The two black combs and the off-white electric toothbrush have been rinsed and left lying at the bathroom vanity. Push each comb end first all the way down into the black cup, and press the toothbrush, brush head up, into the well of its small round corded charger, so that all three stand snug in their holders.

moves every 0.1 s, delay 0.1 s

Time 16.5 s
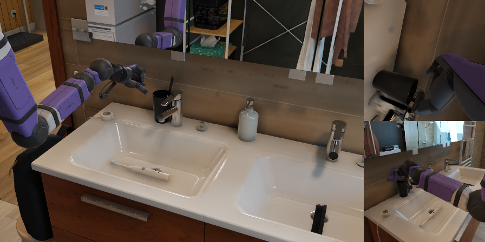C530 R471656587582555516480502598023t516519606i517577605m507537587r492531578l481532570e399642481

R498499465505511504500
R501500455507514505500
R502500451508516506500
R505499450508518507500
R507500451508518507500
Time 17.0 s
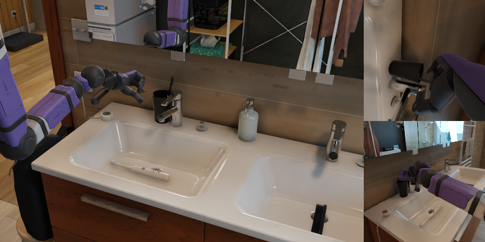C530 R471656568579561505500491600023t516519606i517577605m507537587r492531578l481532570e393644469

R510501455508518506500
R512502457507518506500
R514502461507517507500
R515503463507517507500
R517505465507518506500
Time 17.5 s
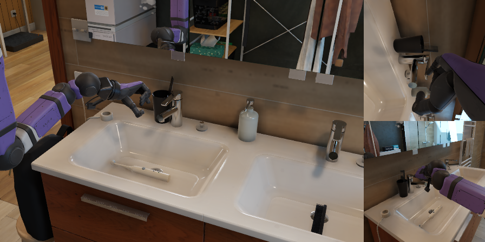C530 R476657543569572490535479591023t516519606i517577605m507537587r492531578l481532570e389644458

R518506468508518506500
R520507470508518506500
R521508472508517507500
R522508475507517506500
R523509475507518506500
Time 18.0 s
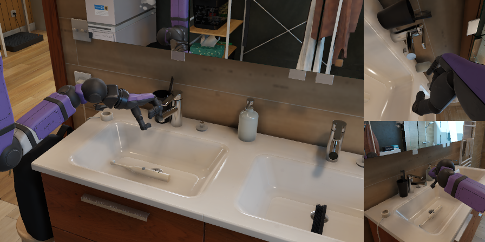C530 R486661526555581482564473572023t516519606i517577605m507537587r492531578l481532570e389644460

R525509478508518506500
R526510478508518506500
R526510479508518506500
R526510479507517506500
R527510479507517506500
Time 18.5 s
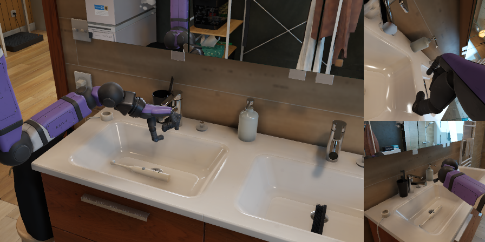C530 R497665516541589479584473548023t516519606i517577605m507537587r492531578l481532570e394644466

R527510479508518506500
R527509480508518506500
R527508480508518506500
R526507480508517506500
R525507480508517506500
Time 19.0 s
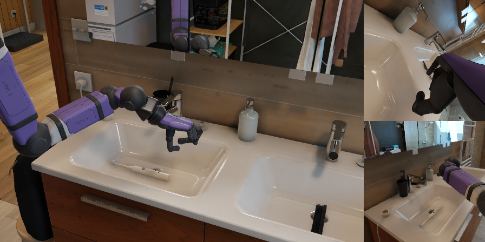C530 R512671505523596482597479512023t516519606i517577605m507537587r492531578l481532570e408642475

R523507480507517506500
R522506482508518506500
R520505482508518506500
R517504483508517506500
R514503486507515505500
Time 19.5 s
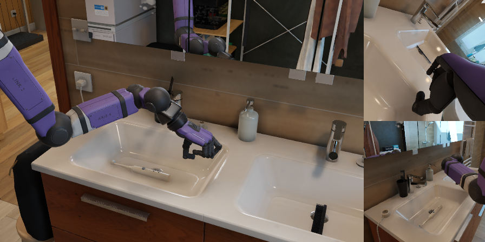C530 R522674495508599492597491479023t516519606i517577605m507537587r492531578l481532570e422636480

R511502489506513505500
R508501493504509504500
R505501495503506502500
hold
hold
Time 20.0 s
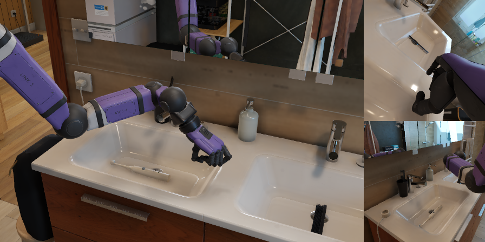C530 R527676491500600500592500462023t516519606i517577605m507537587r492531578l481532570e429633481

R500499500500500500500
hold
hold
hold
B506500500
B516500500
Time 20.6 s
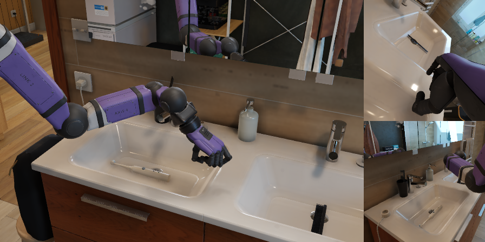C530 R527675491500600500592500462023t516519606i517577605m507537587r492531578l481532570e429633481

B528500500
B540500500
R501500500 B550500500
B558500499
B564500499
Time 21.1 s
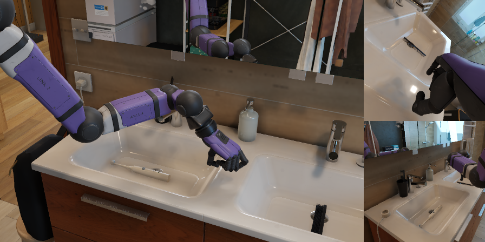C530 R543675484500600500592500462023t516519606i517577605m507537587r492531578l481532570e449633473

B568501499
B570501500
B570500500
B568500500
B563500499
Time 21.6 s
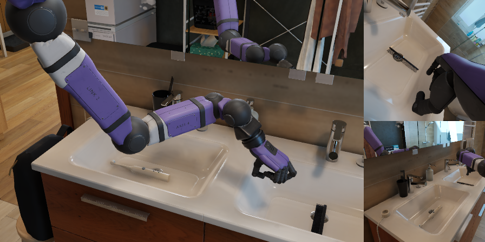C530 R573675471500600500592500462023t516519606i517577605m507537587r492531578l481532570e475633462

B557500499
B549500500
B539501500
B528501500
B517500500
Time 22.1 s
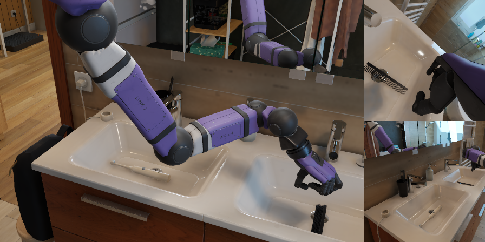C530 R600675460500600500592500461023t516519606i517577605m507537587r492531578l481532570e503633450

hold
hold
hold
hold
hold
